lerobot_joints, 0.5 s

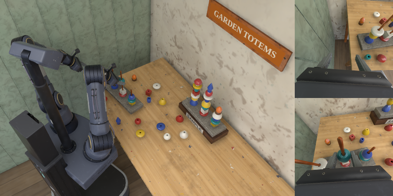R joints -58 49 -13 98 -64 51 113, 488 54 165, 66 -26 -71, -36 -93 0, 42. L joints 46 12 13 119 42 24 -101, 444 346 135, 58 -27 -76, -42 -91 0, 76. Torso joints 475. Base. Camera -353 -837 1428, 50 40 -76, 62 -78 0
{"right_j1.pos": -58.2, "right_j2.pos": 48.9, "right_j3.pos": -13.1, "right_j4.pos": 98.3, "right_j5.pos": -64.2, "right_j6.pos": 51.4, "right_j7.pos": 113.4, "right_grip.pos": 38, "left_j1.pos": 46.1, "left_j2.pos": 12.1, "left_j3.pos": 13.5, "left_j4.pos": 119.1, "left_j5.pos": 42.3, "left_j6.pos": 24.0, "left_j7.pos": -100.7, "left_grip.pos": 69, "t1.pos": 475.4, "forward.pos": 0.0, "left.pos": 0.0, "turn_left.pos": 0.0}

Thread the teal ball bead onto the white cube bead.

{"right_j1.pos": -58.0, "right_j2.pos": 56.9, "right_j3.pos": -15.1, "right_j4.pos": 99.9, "right_j5.pos": -69.4, "right_j6.pos": 45.6, "right_j7.pos": 123.5, "right_grip.pos": 58, "left_j1.pos": 46.1, "left_j2.pos": 12.0, "left_j3.pos": 13.5, "left_j4.pos": 119.1, "left_j5.pos": 42.3, "left_j6.pos": 24.0, "left_j7.pos": -100.7, "left_grip.pos": 69, "t1.pos": 475.4, "forward.pos": 0.0, "left.pos": 0.0, "turn_left.pos": 0.0}
